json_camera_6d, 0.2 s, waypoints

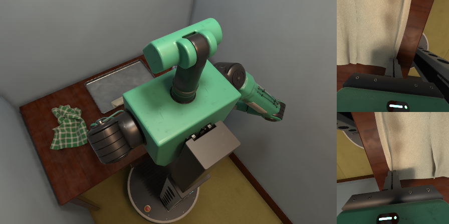R 177 3 1378, -9 49 87, -57 -74 36, 2. L 5 98 1307, -7 49 87, 56 74 -37, 2. Base. Camera 1996, 9 -49 -87
{"right": {"position": [0.177, 0.003, 1.378], "rotation": [-0.818, 0.460, -0.345, -0.568, -0.741, 0.357], "gripper": 0.002}, "left": {"position": [0.005, 0.098, 1.307], "rotation": [0.827, -0.458, 0.326, 0.558, 0.743, -0.370], "gripper": 0.002}, "base": [0.000, 0.000, 0.000]}

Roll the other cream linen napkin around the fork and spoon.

{"right": {"position": [0.177, 0.002, 1.380], "rotation": [-0.818, 0.459, -0.346, -0.568, -0.742, 0.357], "gripper": 0.002}, "left": {"position": [0.003, 0.099, 1.309], "rotation": [0.826, -0.459, 0.327, 0.558, 0.743, -0.369], "gripper": 0.000}, "base": [0.000, 0.000, 0.000]}
